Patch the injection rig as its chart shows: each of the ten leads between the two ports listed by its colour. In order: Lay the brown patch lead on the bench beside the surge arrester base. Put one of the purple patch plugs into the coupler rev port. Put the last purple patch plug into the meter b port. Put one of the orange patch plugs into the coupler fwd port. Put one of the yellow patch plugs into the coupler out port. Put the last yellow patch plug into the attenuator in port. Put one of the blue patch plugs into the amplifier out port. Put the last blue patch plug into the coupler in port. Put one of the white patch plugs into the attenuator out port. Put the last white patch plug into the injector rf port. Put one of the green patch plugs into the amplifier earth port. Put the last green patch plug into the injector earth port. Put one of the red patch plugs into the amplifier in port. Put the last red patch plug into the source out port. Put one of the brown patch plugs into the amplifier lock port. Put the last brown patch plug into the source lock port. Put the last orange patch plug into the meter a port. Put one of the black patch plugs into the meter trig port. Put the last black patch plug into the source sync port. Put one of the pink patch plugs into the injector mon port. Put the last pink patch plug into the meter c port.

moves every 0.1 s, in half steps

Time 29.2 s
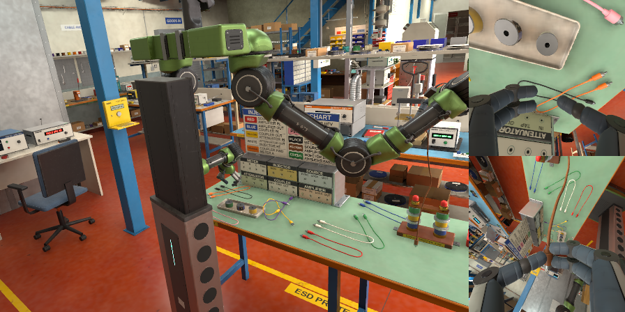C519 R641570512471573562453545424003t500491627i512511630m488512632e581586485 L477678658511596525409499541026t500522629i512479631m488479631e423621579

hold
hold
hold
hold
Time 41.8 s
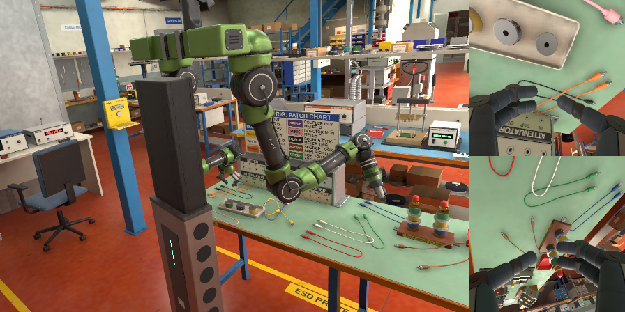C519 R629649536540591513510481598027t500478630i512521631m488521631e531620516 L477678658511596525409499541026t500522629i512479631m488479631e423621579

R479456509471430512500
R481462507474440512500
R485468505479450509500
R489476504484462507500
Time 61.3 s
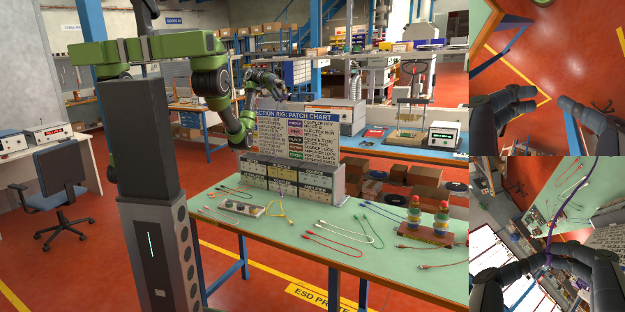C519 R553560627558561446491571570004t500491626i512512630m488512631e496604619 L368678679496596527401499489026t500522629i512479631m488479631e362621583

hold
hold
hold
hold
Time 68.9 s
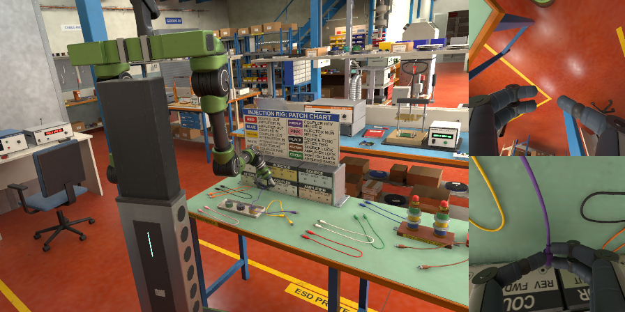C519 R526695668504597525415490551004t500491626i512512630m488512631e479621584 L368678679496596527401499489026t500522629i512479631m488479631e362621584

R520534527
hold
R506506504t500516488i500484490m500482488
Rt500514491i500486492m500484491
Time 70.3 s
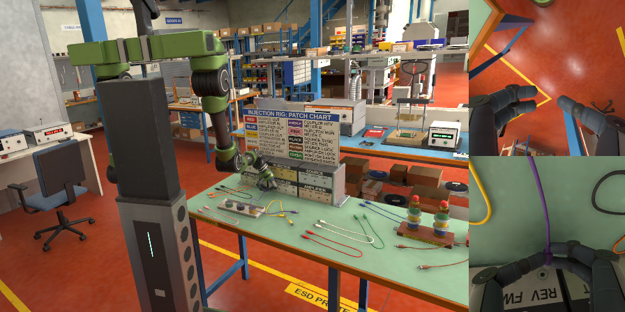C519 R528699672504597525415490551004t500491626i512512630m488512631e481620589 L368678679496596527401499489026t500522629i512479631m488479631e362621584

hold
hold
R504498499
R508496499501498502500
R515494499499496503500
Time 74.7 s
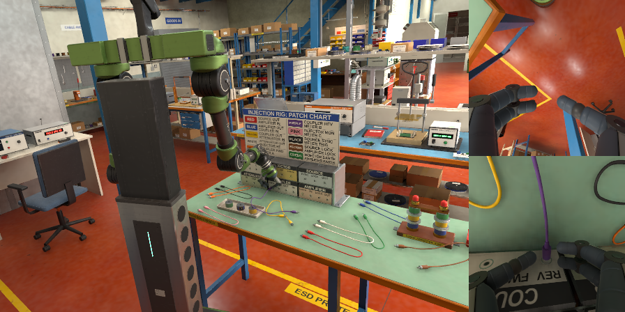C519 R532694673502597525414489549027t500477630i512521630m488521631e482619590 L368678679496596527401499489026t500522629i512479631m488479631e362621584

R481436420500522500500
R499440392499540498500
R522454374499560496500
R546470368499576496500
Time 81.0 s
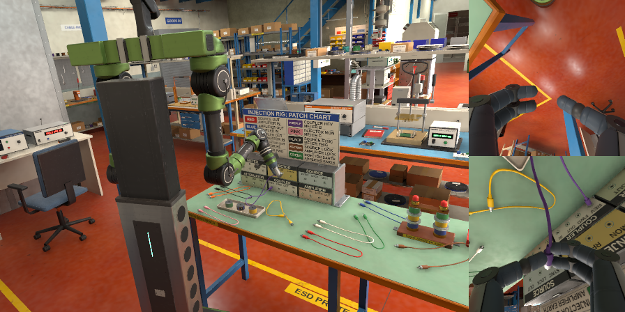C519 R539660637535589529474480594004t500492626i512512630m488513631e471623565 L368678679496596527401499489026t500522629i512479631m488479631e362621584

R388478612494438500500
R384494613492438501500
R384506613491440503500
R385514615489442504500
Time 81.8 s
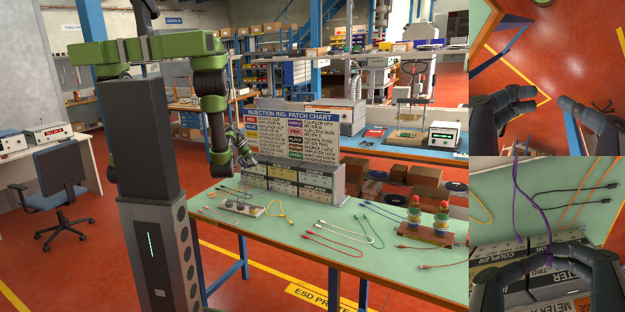C519 R502662675512594533422488561004t500492626i512512630m488513631e474622582 L368678679496596527401499489026t500522629i512479631m488479631e362621584

R460560605492468503500
R491562584496480501500
R512556559
R521544537
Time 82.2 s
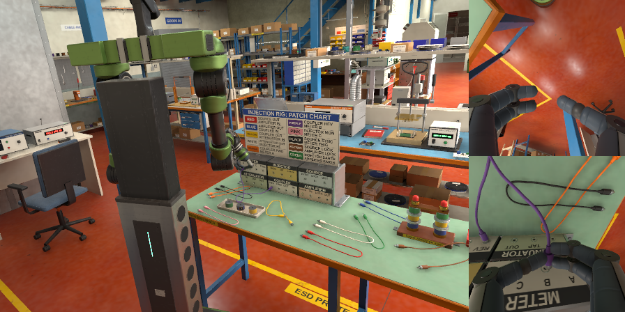C519 R498672690507595530414490549004t500492626i512512630m488513631e474618596 L368678679496596527401499489026t500522629i512479631m488479631e362621584

R519528519
R511514507
Rt500515490i500486492m500483490
Rt500512493i500488494m500486492
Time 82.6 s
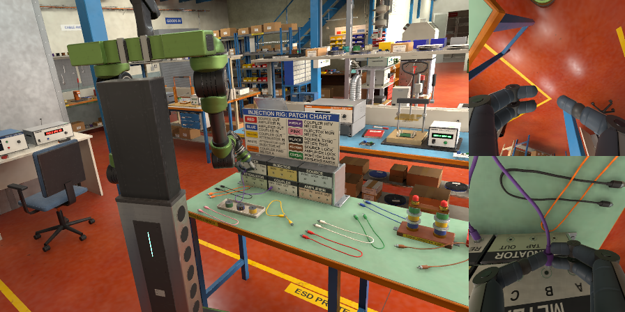C519 R500676693507595531413490549004t500492626i512512630m488513631e475617598 L368678679496596527401499489026t500522629i512479631m488479631e362621583

Ri500488493
hold
R502498499
R503498501499502503500
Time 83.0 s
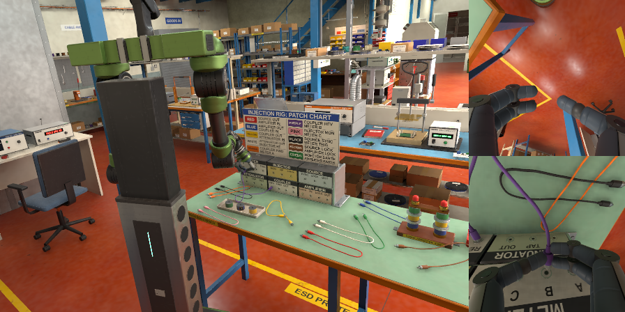C519 R500676693507595531413490549004t500492626i512512630m488513631e475617598 L368678679496596527401499489026t500522629i512479631m488479631e362621584

R506496504495502504500
R508496506491504505500
R511494509489504506500
R512496511493504504500
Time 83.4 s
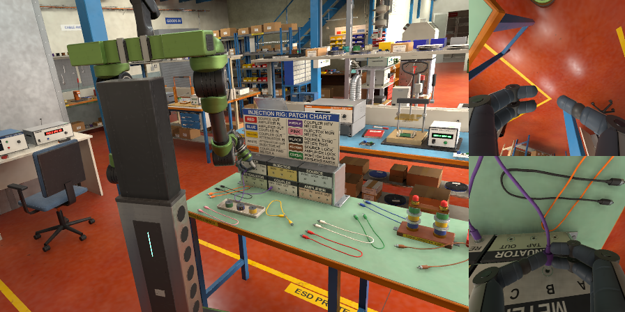C519 R501675695504596527415490551004t500492626i512512630m488513631e476616602 L368678679496596527401499489026t500522629i512479631m488479631e362621584

R510496511
R510498509
R510496509
R510496511t500513491i500487492m500485491
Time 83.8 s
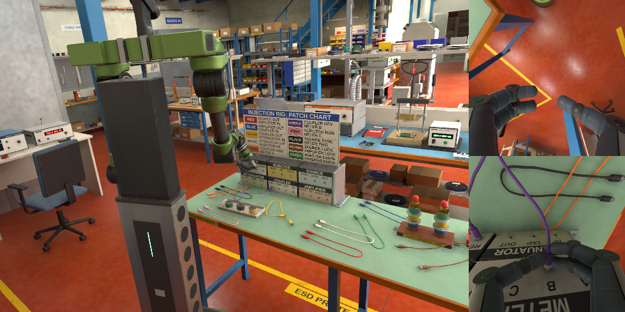C519 R503675696504597525415490552004t500492626i512512630m488513631e477615605 L368678679496596527401500489026t500522629i512479631m488479631e362621583

R511498513t500515489i500485491m500483489
Rt500517487i500483489m500481488
Rt500518486m500480487
R510496509
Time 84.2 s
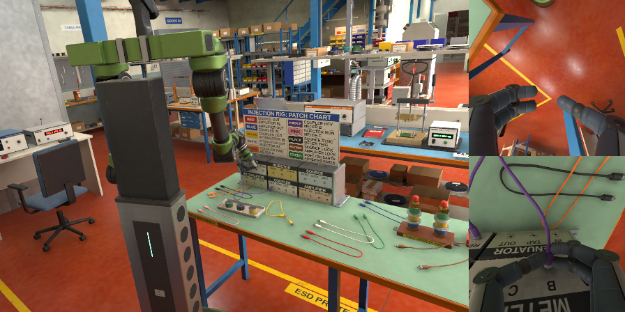C519 R503676697504597525415490552004t500492626i512512630m488513631e477614606 L368678679497596527401500489026t500522629i512479631m488479631e362621584

hold
hold
R511494515
R515494520
R521492525
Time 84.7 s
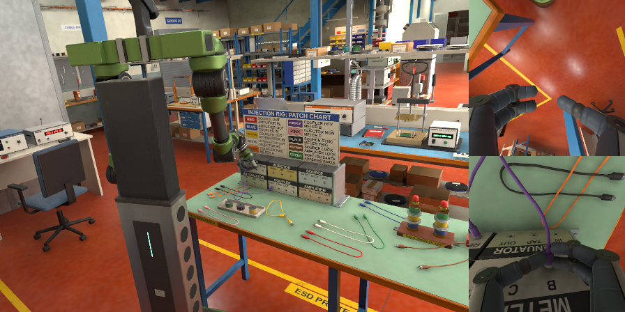C519 R503676697504597525415490552004t500492626i512512630m488513631e477614607 L368678679497596527401500489026t500522629i512479631m488479631e362621584

R522492528
R522494528
R519496523
R511496515
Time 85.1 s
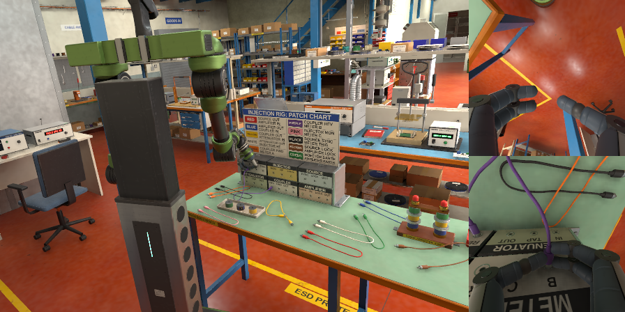C519 R504675698504597525415490552004t500492625i512512630m488513632e478613608 L367678679497596527401500489026t500522629i512479631m488479631e362621584

R506496506
R501498502
R497498497
R496498495
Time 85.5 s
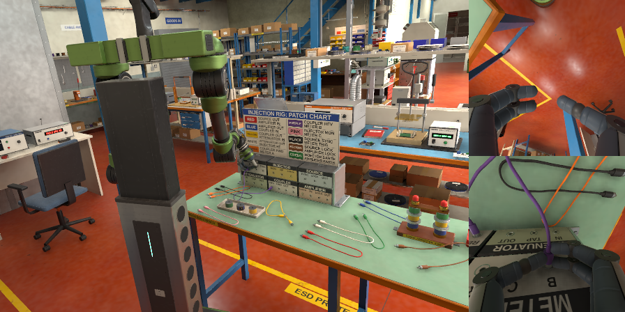C519 R504675698504597526415490552004t500492625i512512630m488513632e477614607 L368678679496596527401500489026t500522629i512479631m488479631e362621584

hold
hold
Rt500516488i500484490m500481488
R499498496t500513491i500487492m500484490
Rt500513492
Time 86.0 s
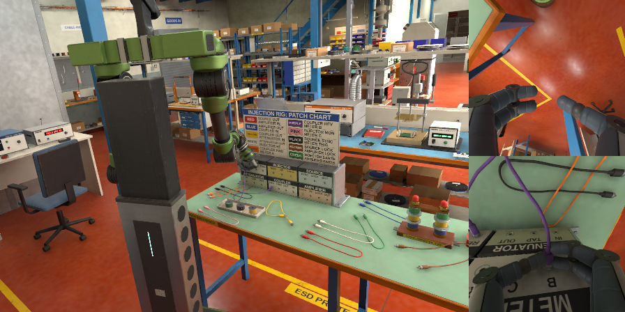C519 R504675698504597526415490552004t500492626i512512630m488513632e477614606 L368678679496596527401499489026t500522629i512479631m488479631e362621584

Rt500511493i500489493m500486491
R499498498t500502498i500497496m500495495
Rt500490502i500506499m500505498
Rt500486504i500509500m500508499
Rt500485504i500509501m500509500
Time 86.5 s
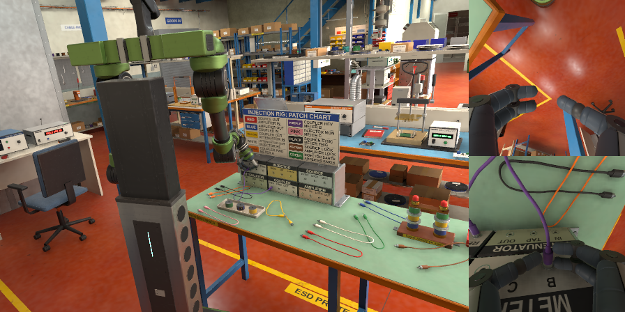C519 R504675697504597526415490552018t500482628i512518630m488517630e477614606 L368678679496596527401499489026t500522629i512479631m488479631e362621583

R501496497t500492503m500506501
R501492497t500497501i500502501
R499482496
R491468486t500501499
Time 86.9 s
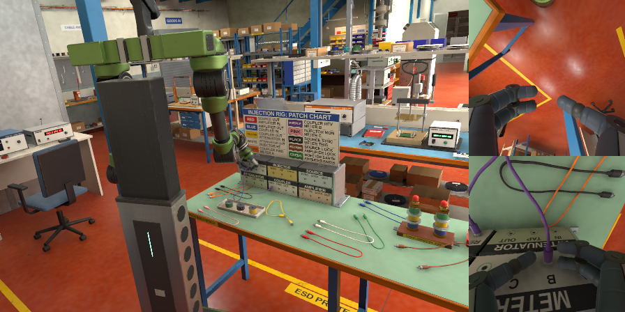C519 R504674697504597526415490552028t500477630i512522631m488521631e477614606 L368678679496596527401499489026t500522629i512479631m488479631e362621583

R480454473
R466444457505506502500t500501500
R450440441513520506500
R442448435523536513500
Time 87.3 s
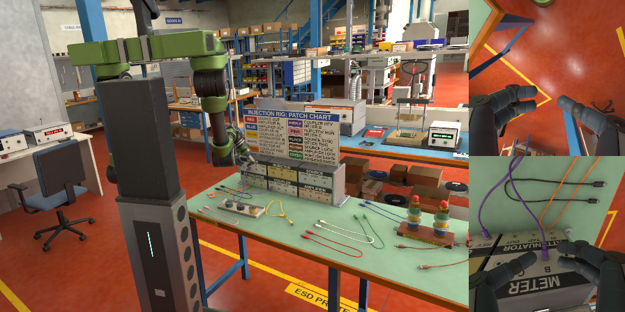C519 R498665691504595529419486556027t500478630i512521631m488521631e475617600 L368678679496596527401499489026t500522629i512479631m488479631e362621583

R441468440532552519500
R448488452537562521500
R454504463537568523500
R457512472536572524500
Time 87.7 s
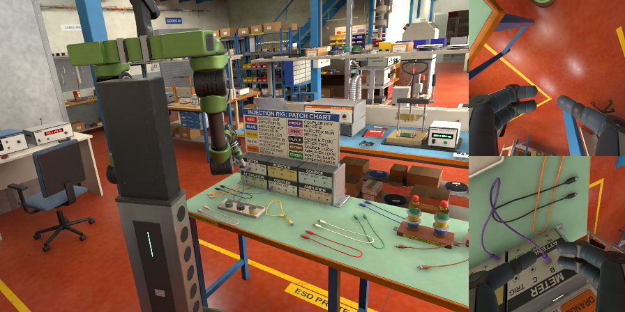C519 R489663684507588547444464575027t500478630i512521631m488521631e473621587 L368678679496596527401499489026t500522629i512479631m488479631e362621584

R461516478532576525500
R462518481527578524500
R463518485523578524500
R464516487517580526500
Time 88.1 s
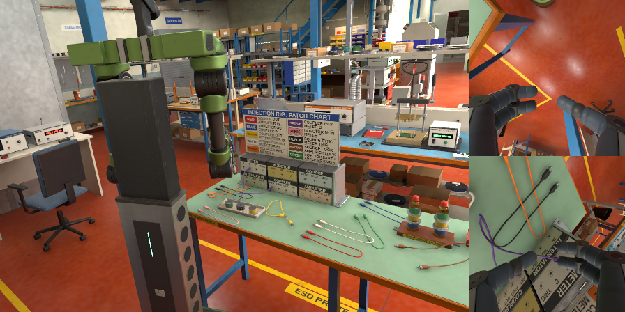C519 R483666681518582555485447584027t500478630i512521631m488521631e472622580 L368678679496596527401499489026t500522629i512479631m488479631e362621584

R463514491513580525500
R463512491509582526500
R464510493505582526500
R464508493503582527500
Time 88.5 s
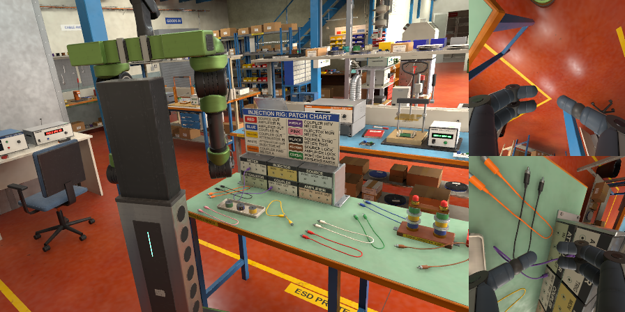C519 R477668680530582548531444577027t500478630i512521631m488521631e472622581 L368678679496596527401499489026t500522629i512479631m488479631e362621584

R464506493501582527500
R466506493501582527500
R466504493498582526500
R464504493498580526500
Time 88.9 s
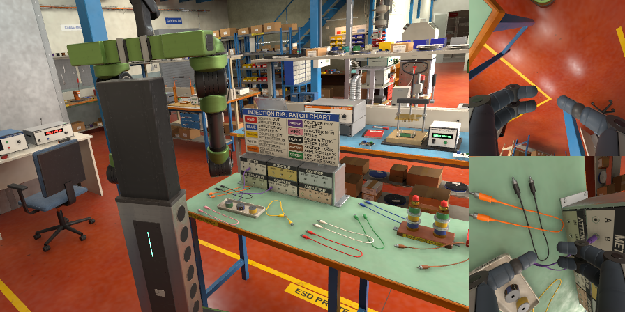C519 R472669679536587532570451553027t500478630i512521631m488521631e471621584 L368678679496596527401499489026t500522629i512479631m488479631e362621584

R465504495496580527500
R465504495497580528500
R466504495497582528500
R466504495497582528500
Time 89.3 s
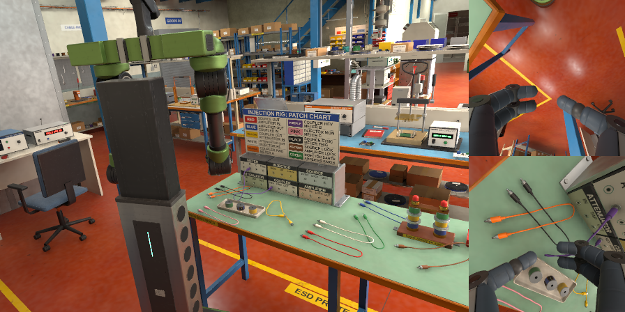C519 R466670678533593514592465516027t500478630i512521631m488521631e471621587 L368678679496596527401499489026t500522629i512479631m488479631e362621584

R466504495496582527500
R467504496495580527500
R467506496495580529500
R469508496495580529500
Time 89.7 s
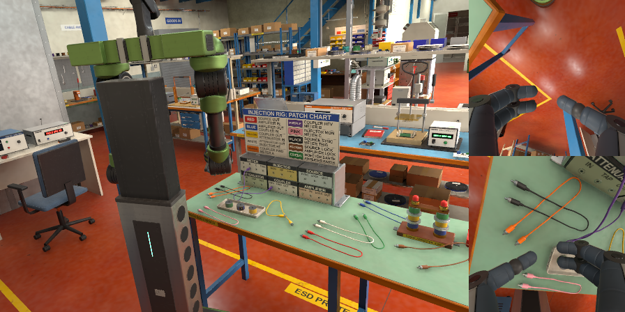C519 R461671678523597500595477479027t500478630i512521631m488521631e471620588 L368678679496596527401499489026t500522629i512479631m488479631e362621584

R468512494495580529500
R471514495493580530500
R471518495493580530500
R472526497494580532500
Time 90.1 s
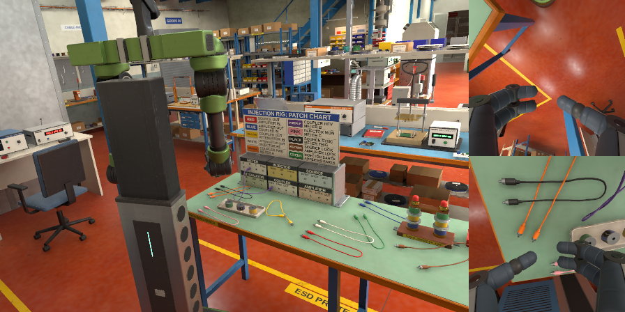C519 R455674677502599489575491435027t500478630i512521631m488521631e472621586 L368678679496596527401499489026t500522629i512479631m488479631e362621584

R472536497494580532500
R473550496494576532500
R477566495495572529500
R482580496496558525500
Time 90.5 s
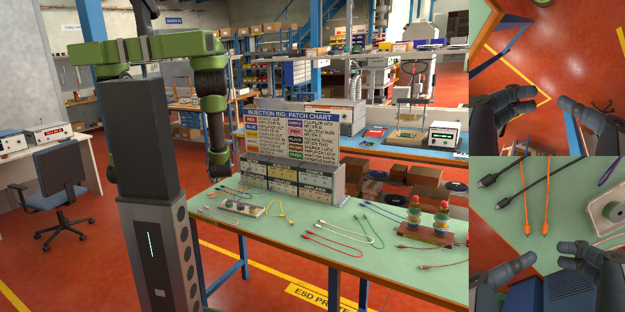C519 R450682677480597489542499409027t500478630i512521631m488521631e472622581 L368678679496596527401499489026t500522629i512479631m488479631e362621584

R488588496498540518500
R493580498499522509500
R497564499
R499540498
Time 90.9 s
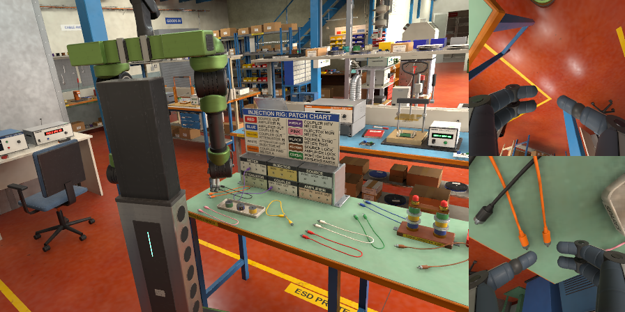C519 R449695677473596491529499404027t500478630i512521631m488521631e472622581 L368678679496596527401499489026t500522629i512479631m488479631e362621584

R499520498
hold
hold
hold
R501510497
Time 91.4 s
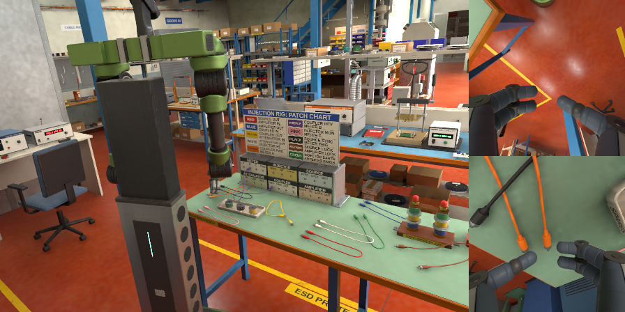C519 R449697677474596491529500404027t500478630i512521631m488521631e472622581 L368678679496596527401499489026t500522629i512479631m488479631e362621584

R501522497
R501538497502498499500
R501544496
R501540497
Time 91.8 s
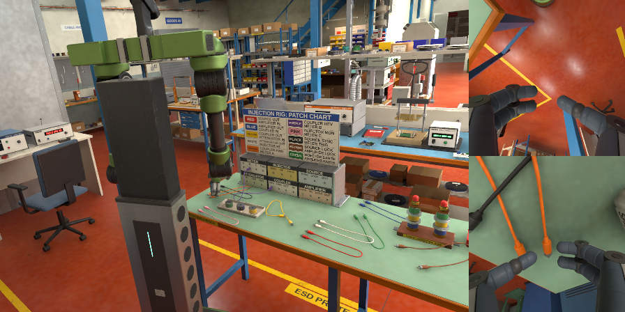C519 R449702677474596492530500405027t500478630i512521631m488521631e472622582 L368678679496596527401499489026t500522629i512479631m488479631e362621584

R501530496
R501516497
hold
hold
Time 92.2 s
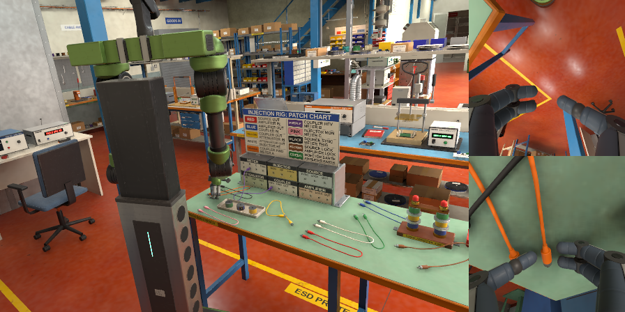C519 R449705676474596492530500405026t500478630i512521630m488521631e472621583 L368678679496596527401500489026t500522629i512479631m488479631e362621584

hold
hold
Rt500505500i500496501m500495500
R499504498
R499504498t500505500m500495500
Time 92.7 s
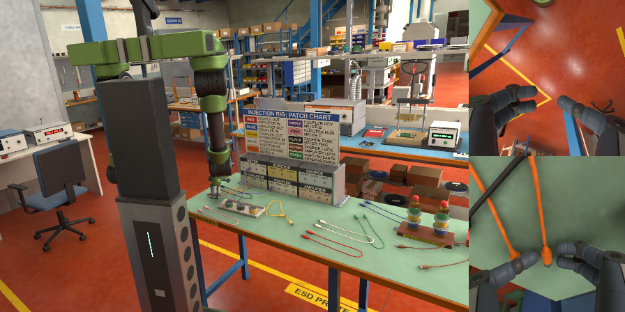C519 R449705677474596492530500405021t500481630i512519629m488519631e472621583 L368678679496596527401499489026t500522629i512479631m488479631e362621584

Rt500505500i500496501m500495500
Rt500505500i500496501m500495500
Rt500505500m500495500
Rt500505500i500496501m500495500
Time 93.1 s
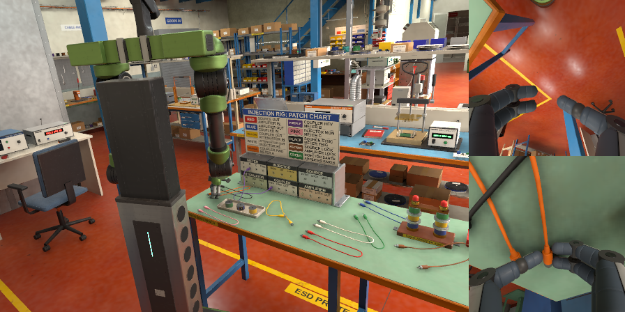C519 R449705677474596492530500405010t500486629i512514629m488513631e472621583 L368678679496596527401499489026t500522629i512479631m488479631e362621584

Rt500500501m500499500
Rt500499500i500497501m500500499
Rt500505497i500498499m500496497
Rt500514491i500492496m500489494
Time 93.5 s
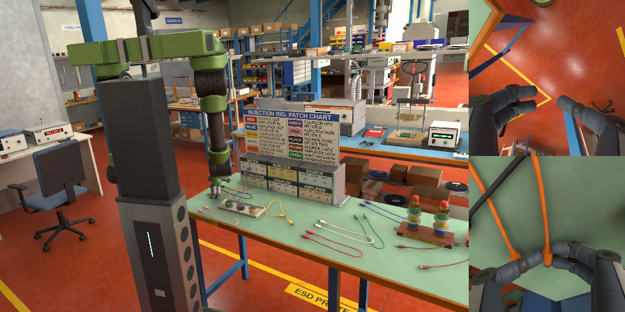C519 R449705677474596492530500405008t500487629i512512629m488513631e472621583 L368678679496596527401499489026t500522629i512479631m488479631e362621584

Rt500521483i500487492m500483490
Rt500521483i500484491m500481489
Rm500481488
Rt500517487
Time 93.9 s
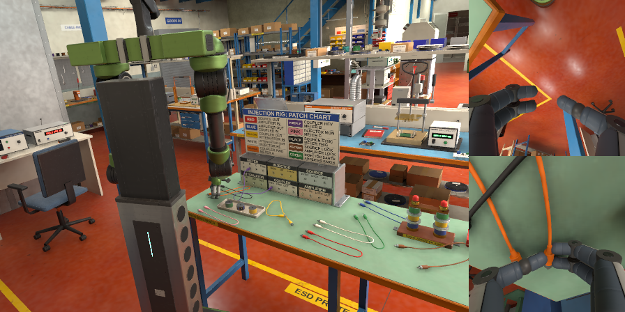C519 R449705677474596492530500405004t500492625i512513629m488513631e472621584 L368678679496596527401499489026t500522629i512479631m488479631e362621584

R499502496501500502500
hold
hold
hold
hold
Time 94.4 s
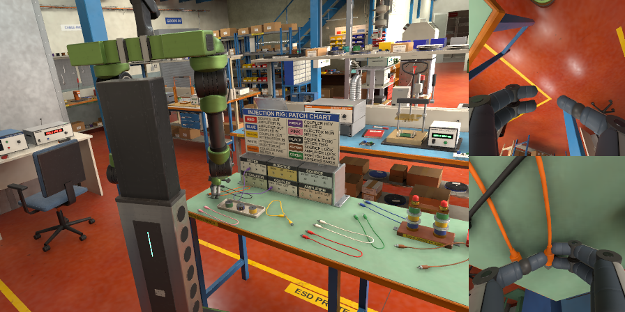C519 R449705677474596492530501405004t500492625i512513629m488513631e472621583 L368678679496596527401499489026t500522629i512479631m488479631e362621584

hold
hold
hold
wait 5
R499498498
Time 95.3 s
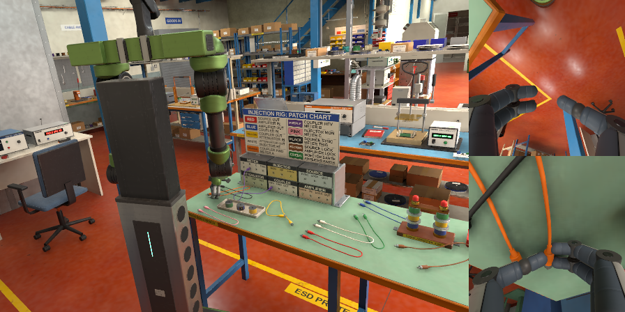C519 R449705677474596492530501405004t500492625i512513629m488513631e472621583 L368678679496596527401499489026t500522629i512479631m488479631e362621584

R499490498
R501478497
R501464497t500516489i500485491m500482489
R501450497501498502500t500513492i500488493m500484491
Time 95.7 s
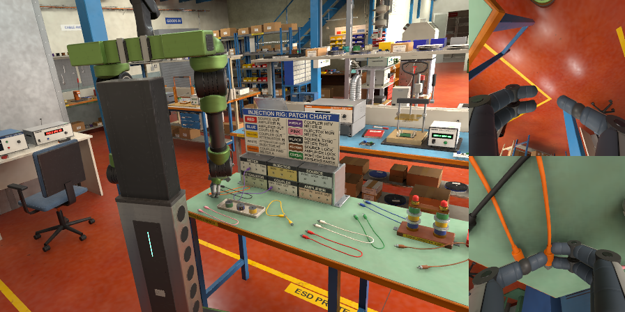C519 R449703677474596492530501405004t500492625i512513630m488513631e472622582 L368678679496596527401499489026t500522629i512479631m488479631e362621584

R503438497503496503500t500512493i500489494m500486492
R506424498504494505500
R507412502504492507500
R509398501505490509500
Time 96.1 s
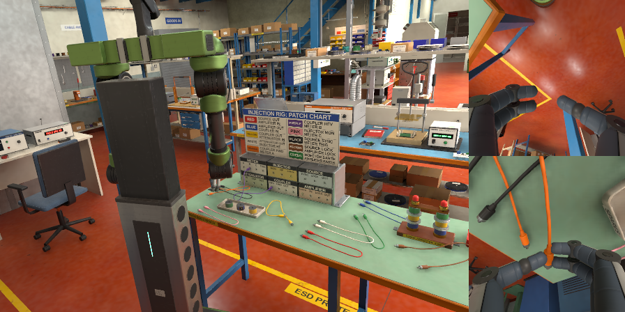C519 R450692677472596493533503406004t500492626i512513630m488513631e472622579 L368678679496596527401499489026t500522629i512479631m488479631e362621584

R509388501508486510500t500513491i500488493m500485491
R511374501508484512500t500512492
R513362502511482513500t500514490i500487492m500484490
R516352503511480515500t500516488i500485491m500482489
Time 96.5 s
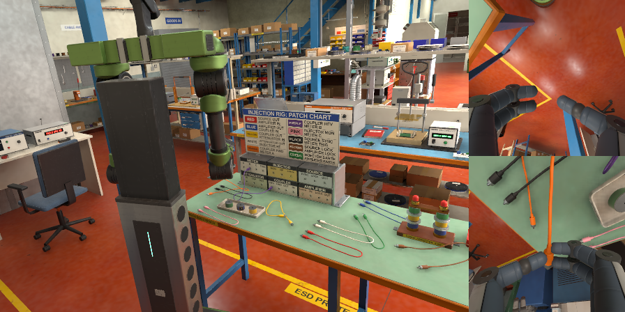C519 R451672677466594495540510409004t500492626i512513630m488513631e473622578 L368678679496596527401499489026t500522629i512479631m488479631e362621584

R518346502514478516500t500518487i500483490m500481488
R520342504515476518500
R522342503515474520500
R522344501515474520500m500480488
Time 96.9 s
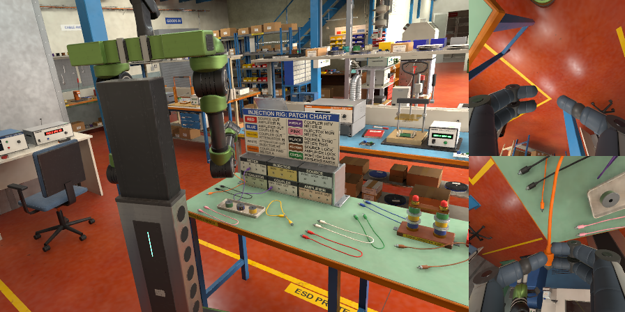C519 R454650678459591498548520415004t500492626i512513630m488513631e475622582 L368678679496596527401499489026t500522629i512479631m488479631e362621584

R522350501517474519500
R522358501517474518500
R521366499515474518500
R521372499514476516500
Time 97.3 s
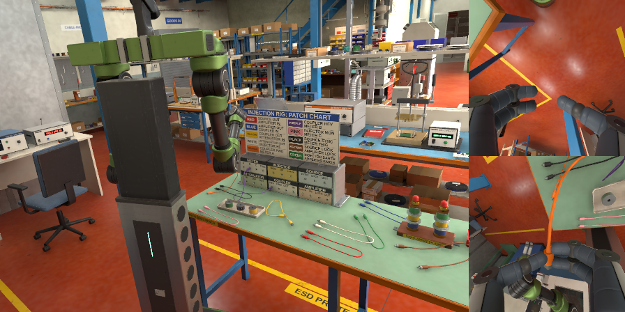C519 R457623679449586500558535426004t500492626i512513630m488513631e478620591 L368678679496596527401499489026t500522629i512479631m488479631e362621584

R519378500514478516500
R519384500514478516500
R516392499513480514500
R516400499513480513500
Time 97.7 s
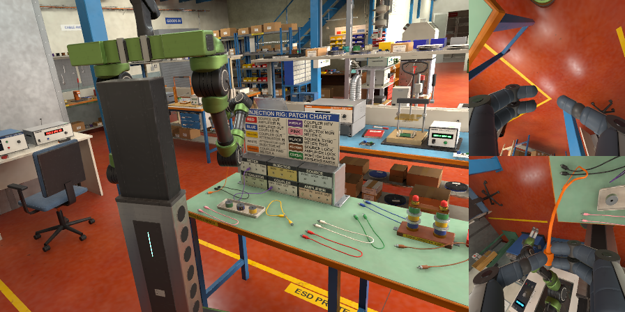C519 R460604679441581500563546437004t500492626i512513630m488513631e483616601 L368678679496596527401499489026t500522629i512479631m488479631e362621584

R514406497513482513500
R514412497512484511500
R512418498510484511500
R512422498510486511500
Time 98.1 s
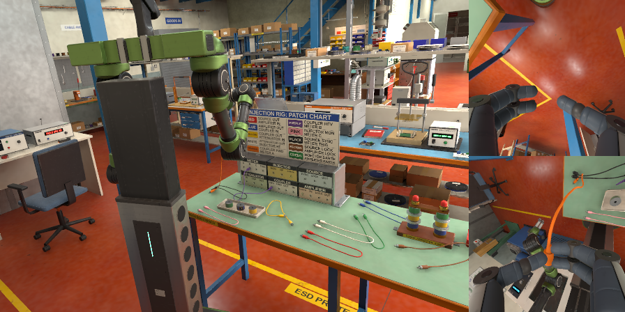C519 R463589679436577500565554447004t500492626i512513630m488513631e488612609 L368678679496596527401499489026t500522629i512479631m488479631e362621583

R512426498510486509500
R511426496510486509500
R511426496510486509500
R511428496510486509500
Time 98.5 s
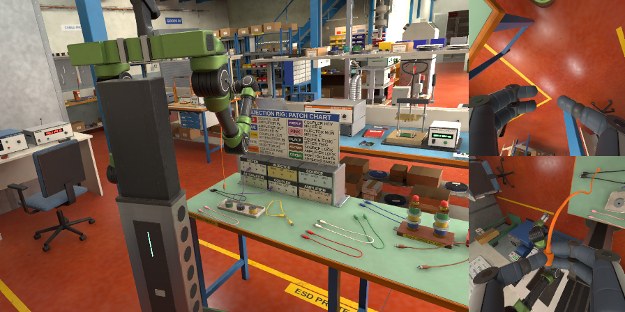C519 R465577679432574498566560455004t500492626i512513630m488513631e492607615 L368678679496596527401499489026t500522629i512479631m488479631e362621583

R511430496510486509500
R509432497510488509500
R509436497509488508500
R508442497507490508500
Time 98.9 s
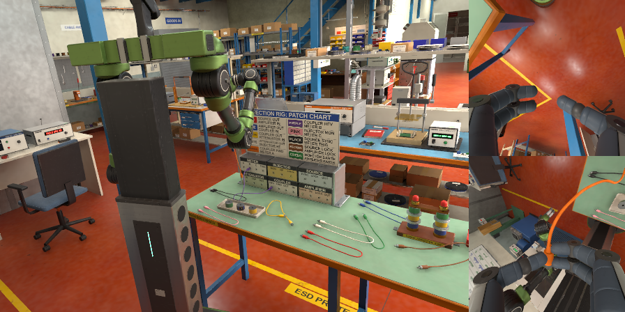C519 R466566679429570497566566463004t500492626i512513630m488513631e495602621 L368678679496596527401499489026t500522629i512479631m488479631e362621583

R507448496506490506500
R507454496506492506500
R505460496506492504500
R505466496504494505500
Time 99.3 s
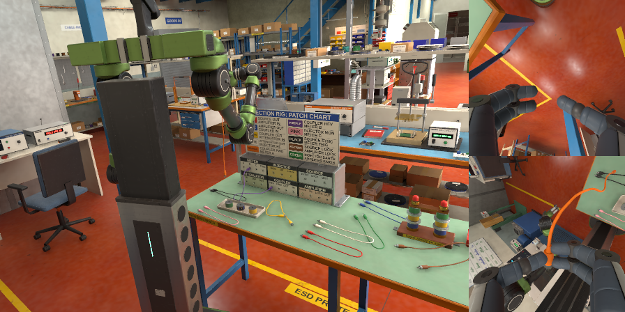C519 R468558679427568496565569469004t500492626i512513630m488513631e498598625 L368678679496596527401499489026t500522629i512479631m488479631e362621583

R503470497503494503500
R503474497503496503500
R501480497503496501500
R501488497503498501500
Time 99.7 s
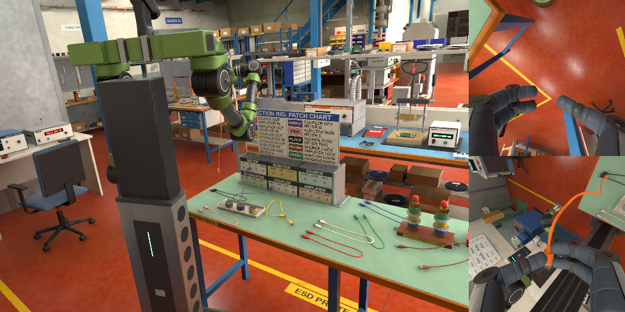C519 R468554679426567495565571472004t500492626i512513630m488513631e499596627 L368678679496596527401499489026t500522629i512479631m488479631e362621583

hold
hold
hold
hold
